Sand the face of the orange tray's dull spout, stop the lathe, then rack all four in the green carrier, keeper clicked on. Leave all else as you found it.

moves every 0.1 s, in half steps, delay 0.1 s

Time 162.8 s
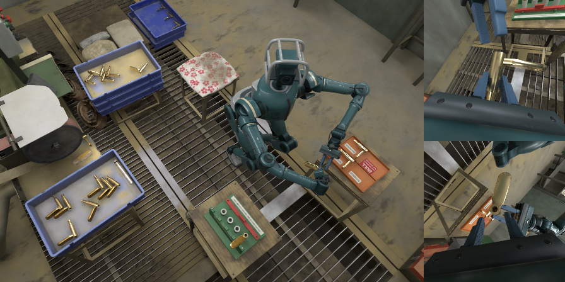C561 R659883407536566566466444575044e571840403 L668894418469564430433538564026e723837518

hold
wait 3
R500502500
hold
R500502500
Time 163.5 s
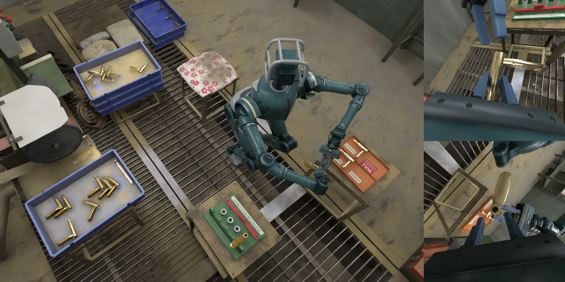C561 R659883407536566566466444575044e571840403 L668894418469564430433538564026e723837518

hold
hold
R509508514497498499500
R518516530497496499500
R522524537497494499500
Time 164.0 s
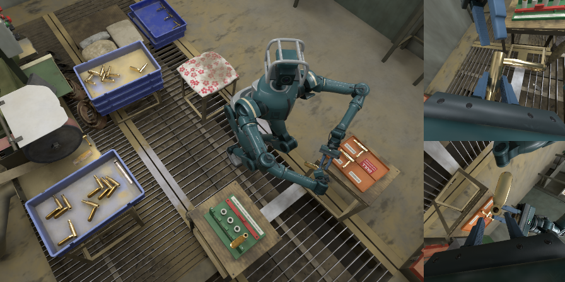C561 R661884409536567565465445576044e572841403 L668894418469564430433538564026e723837518

R521528533
R516526529
R512522525
R511520522
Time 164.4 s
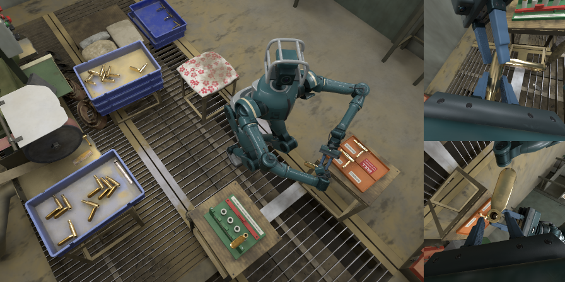C561 R664890416534567566463445575044e575843404 L668894418469564430433538564026e723837518

R509516516
R505510509
hold
hold
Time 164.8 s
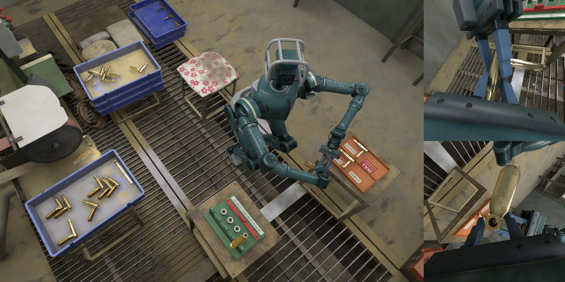C561 R666893419534567566463445575044e576844405 L668894418469564430433538564026e723837518

hold
hold
R500498500500500500460
R500498500500500500460
R500500500500500500461
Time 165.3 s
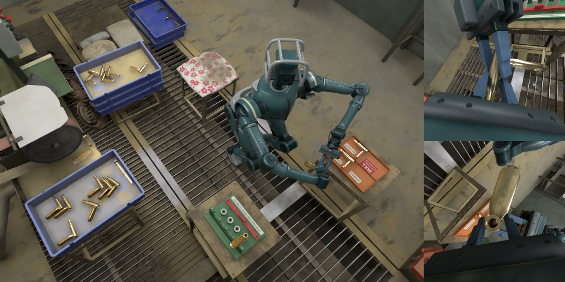C561 R666892419534567566463445575030e576844405 L668894418469564430433538564026e723837518

L499496503499502503500
L501498502
hold
hold
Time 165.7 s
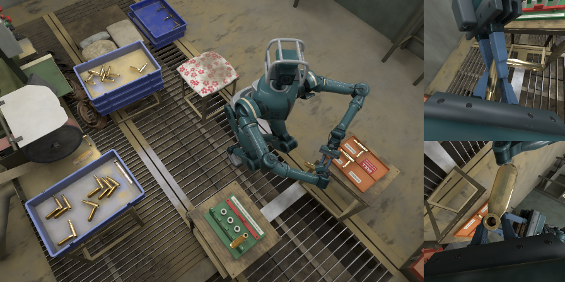C561 R666893419535567566464445575027e576844405 L668895418468564430434538564026e723837518

hold
L503498501501500502510
hold
R497500499
hold
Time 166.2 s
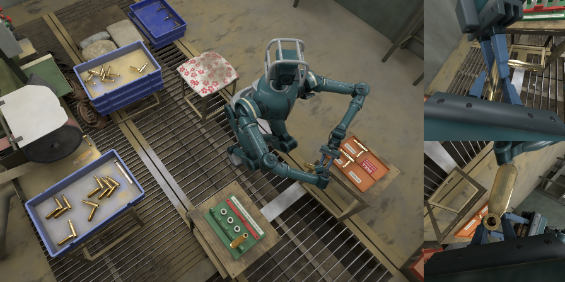C561 R666893419534567565463445575027e576845405 L668894418468563430433538564036e723837519

hold
hold
R495504491 L502492508
R488518476 L508478525
R468522460494496502500 L522466543500498500500
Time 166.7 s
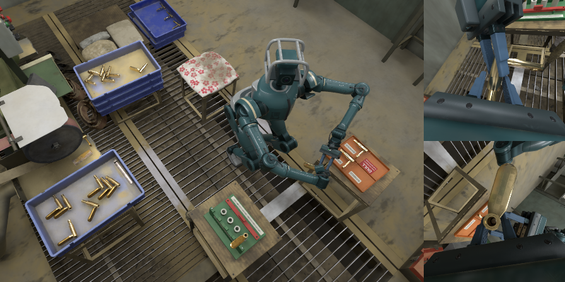C561 R665894417534567566463446575027e575846404 L668893419468563430433537564036e723835521

R442514451485488505500 L537462557503492501500
R419504444480482509500 L554474563503484503500
R408500443476480510500 L567500558506476506500
R406496444474480510500 L575522551509470510500
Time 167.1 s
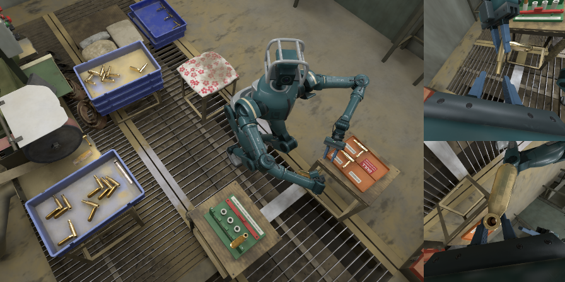C561 R652897406526576560458453577027e568842402 L678887431473564428427535559036e724835539

R404494445472478511500 L577528549509466510500
R404492443472478511500 L579530548509466510500
R404492443472478511500 L580528546507466510500
R406492442474478510500 L580530546507466510500
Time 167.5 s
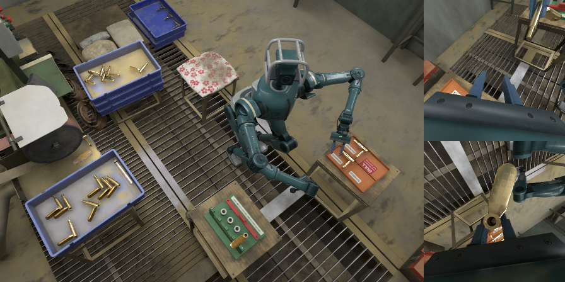C561 R631897394511588546448466579027e556835400 L694893441486567428413526541036e722838554

R406492442474478510500 L579528548509466510500
R405492440471480509500 L577530549509466510500
R405492440471480509500 L579528548509466510500
R408492441472478511500 L579530548509466510500
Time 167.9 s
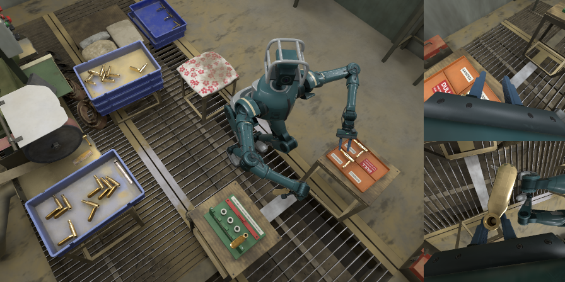C561 R611896382499596527438478575027e543830400 L711899451499571430403517519036e719840564

R408490441472478511500 L577528549509466510500
R407488440472478511500e443478512 L577530551509466510500
R407490440472480511500e442482515 L577530551509466510500
R408490441472480511500e440488517 L577530551507464510500
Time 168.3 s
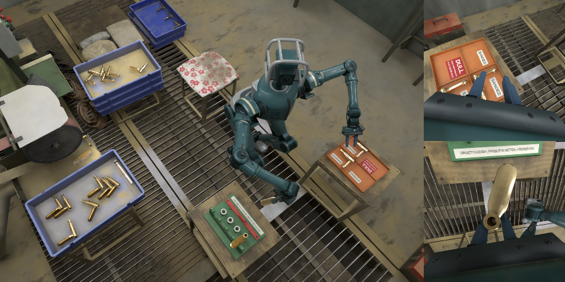C561 R591894369489599506427488567027e531826403 L728905462510576436401509495036e716841570

R408486441472480511500e439492520 L577528551507464508500
R410484441472478511500e440496522 L577528551509466508500
R409486439472478511500e438500524 L577530551509466510500
R409488439471480509500e439506526 L575530551509466510500
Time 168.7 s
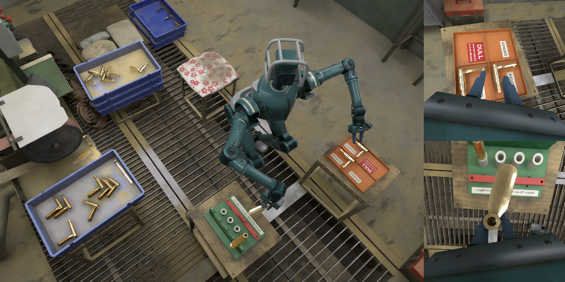C561 R571892356483597483418495556027e517825407 L745912473521581445405504470036e715841572

R410486441471480509500e438508530 L575530551509466510500
R410492443474480510500e446514528 L571542544507470508500
R415506443478482509500e454518525 L563562532506474506500
R425524449483488506500 L547576516506482504500
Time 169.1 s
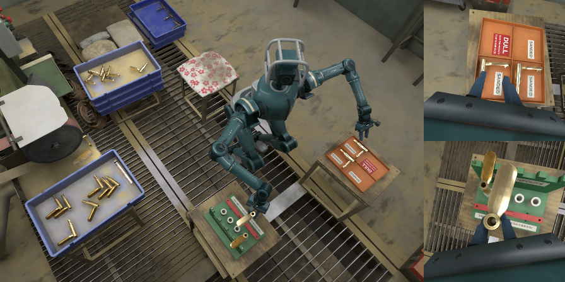C561 R552891343481590462410499544027e505828413 L760920483527586456414500448036e717841568

R442540458490494503500 L527576500e525504448
R461544471 L512566492500498500500
R474538479 L508548491
R486522488 L501534497
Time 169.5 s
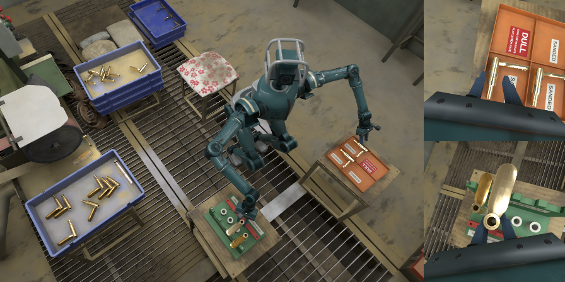C561 R540899335481588456408500540027e503832414 L766935483528587459417500444036e721843558

R494506496498500501500 L501514497
R500498500
hold
hold
